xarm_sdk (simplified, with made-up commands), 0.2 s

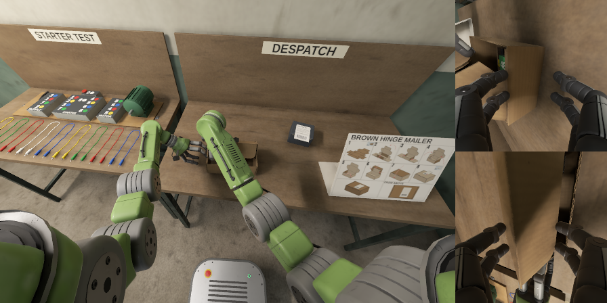R 593 73 946, 38 -1 -92, -92 2 -38, 71, tips 18 -44 147, 18 43 146, -18 46 147, -18 -44 146. L 598 162 863, 0 -74 -68, -6 68 -73, 65, tips 18 40 147, 18 -42 147, -18 -42 147, -18 40 147. Base. Camera 106 5 1558, 61 3 -79, 5 -100 0
right.set_servo_cartesian([593.4, 72.6, 946.1, -157.5, -0.1, -91.1])
right.set_gripper_position(481)
right.move_thumb(18.5, -44.1, 146.8)
right.move_index(18.4, 43.3, 146.0)
right.move_middle(-18.4, 45.9, 147.1)
right.move_ring(-18.4, -44.2, 146.5)
left.set_servo_cartesian([598.3, 162.3, 863.0, -132.7, -2.7, -177.8])
left.set_gripper_position(440)
left.move_thumb(18.4, 39.7, 146.8)
left.move_index(18.4, -41.6, 146.6)
left.move_middle(-18.4, -42.0, 146.8)
left.move_ring(-18.4, 39.8, 146.8)
base.move(0.0, 0.0, 0.0)

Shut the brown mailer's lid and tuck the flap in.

right.set_servo_cartesian([593.5, 72.7, 927.1, -161.6, 0.1, -91.1])
right.set_gripper_position(469)
right.move_thumb(18.5, -44.3, 146.8)
right.move_index(18.4, 41.7, 146.3)
right.move_middle(-18.4, 43.7, 147.0)
right.move_ring(-18.4, -44.4, 146.7)
left.set_servo_cartesian([595.3, 161.6, 856.1, -133.7, -3.8, -177.9])
left.set_gripper_position(430)
left.move_index(18.4, -40.6, 146.3)
left.move_middle(-18.4, -22.3, 145.0)
left.move_ring(-18.4, 40.0, 146.9)
